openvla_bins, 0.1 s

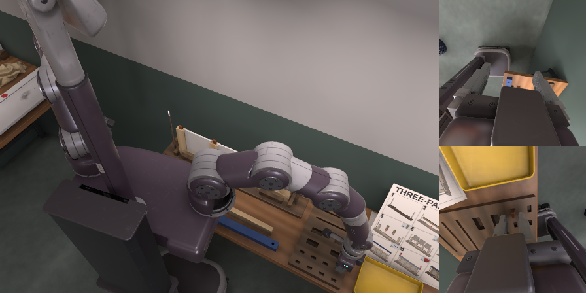R 416 404 1212, 1 62 78, -49 69 -54, 26. L -474 -22 1399, 2 63 78, 49 -68 54, 94. Base. Camera 1276, -2 -62 -78

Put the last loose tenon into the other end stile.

128 128 128 128 128 128 71 128 128 128 128 128 128 255 128 128 128
